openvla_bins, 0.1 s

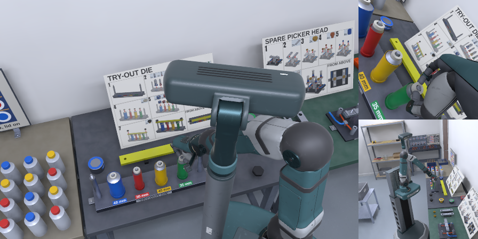R 12 137 1234, 2 63 77, -64 -59 49, 8, tips 18 31 106, 18 64 107, 6 45 63. Base. Camera 1166, -1 -63 -77

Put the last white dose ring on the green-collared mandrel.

128 128 128 128 128 128 0 128 128 128 128 128 128 128 128 128 128 128 128
